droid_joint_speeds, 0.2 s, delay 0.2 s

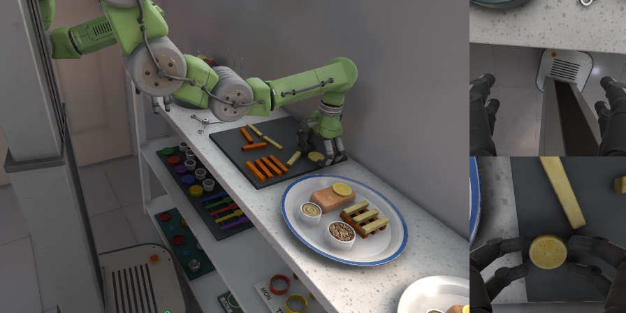R joints -3 17 32 50 137 123 40, 589 -171 17, 0 1 -100, -17 99 1, 47, tips 18 -32 131, 18 31 131, -18 31 130, -18 -32 131. L joints -5 -60 31 140 124 143 -128, 184 188 70, 0 0 -100, 22 -98 0, 126, tips 18 74 147, 18 -74 147, -18 -74 147, -18 74 147. Torso joints 809. Base. Camera 30 -806 565, 35 74 -58, 93 -37 9

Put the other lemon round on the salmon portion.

[0.00, 0.01, -0.02, -0.01, 0.01, -0.02, 0.02, 0.65, 0.000, 0.006, 0.000, 0.000, -0.016, 0.000, 0.000, -0.012, -0.001, 0.000, 0.014, -0.001, 0.00, 0.00, 0.00, 0.00, 0.00, 0.00, 0.00, 0.00, 0.000, 0.000, 0.000, 0.000, 0.000, 0.000, 0.000, 0.000, 0.000, 0.000, 0.000, 0.000, 0.000, 0.000, 0.000, 0.00]
